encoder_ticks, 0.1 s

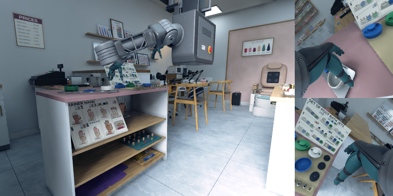R joints 64 60 -33 110 64 -97 34, 542 -333 1101, 0 0 -100, 100 0 0, 96, tips 15 -12 123, 21 106 124, 4 106 125, -13 107 122. L joints 46 57 -52 127 37 -89 65, 496 230 892, -1 2 -100, -99 -16 0, 96, tips 15 12 123, 24 -104 125, 6 -106 125, -10 -40 66. Torso joints 269. Base. Camera -438 950 916, 65 -75 -15, -76 -65 0
2775,2728,1678,3302,2778,942,2432,96,15,-12,123,21,106,124,4,106,125,-13,107,122,2571,2700,1462,3495,2471,1035,2793,96,15,12,123,24,-104,125,6,-106,125,-10,-40,66,269,0,0,2048

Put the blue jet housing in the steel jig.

2775,2729,1678,3302,2779,943,2432,96,15,-12,123,21,106,124,4,106,125,-13,107,122,2613,2609,1421,3468,2459,1012,2772,96,15,13,123,24,-107,124,6,-106,125,-10,-40,66,269,0,0,2048
